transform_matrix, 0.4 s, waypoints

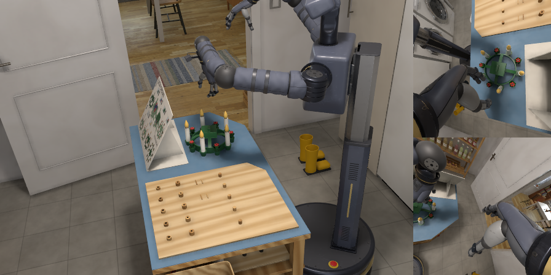R 480 -167 481, 0 0 -100, 100 0 0, 96, tips 15 -12 123, 21 106 124, 4 106 125, -13 107 122, -28 104 102. L 584 67 253, 41 -16 -90, 84 -33 44, 49, tips 15 -15 124, 24 -79 125, 7 -79 125, -10 -40 66, -21 -39 59. Base. Camera -154 1746 1161, 35 -77 -54, -93 -36 -8
right matrix: 0.000 1.000 0.000 0.480 1.000 0.000 0.001 -0.167 0.001 0.000 -1.000 0.481; gripper: 0.096; thumb: 0.015 -0.012 0.123; index: 0.021 0.106 0.124; middle: 0.004 0.106 0.125; ring: -0.013 0.107 0.122; little: -0.028 0.104 0.102
left matrix: 0.365 0.835 0.412 0.584 0.931 -0.330 -0.155 0.067 0.006 0.440 -0.898 0.253; gripper: 0.049; thumb: 0.015 -0.015 0.124; index: 0.024 -0.079 0.125; middle: 0.007 -0.079 0.125; ring: -0.010 -0.040 0.066; little: -0.021 -0.039 0.059
base: 0.000 0.000 0.000

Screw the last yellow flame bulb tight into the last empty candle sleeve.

right matrix: 0.000 1.000 0.000 0.481 1.000 0.000 0.000 -0.167 0.000 0.000 -1.000 0.481
left matrix: 0.363 0.838 0.407 0.573 0.932 -0.329 -0.154 0.071 0.005 0.435 -0.900 0.234; gripper: 0.050; middle: 0.007 -0.080 0.125
